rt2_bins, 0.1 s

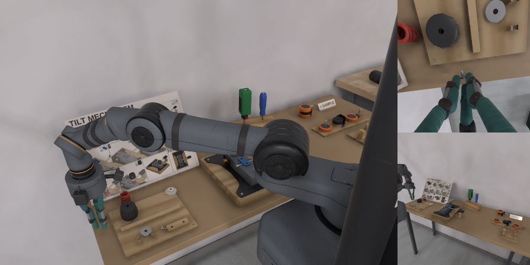R 554 447 41, 1 -2 -100, -83 -56 0, 13. Base. Camera -222 477 772, 77 -38 -52, -47 -88 -5

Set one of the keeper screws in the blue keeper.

0 128 112 139 117 123 101 239 128 128 128
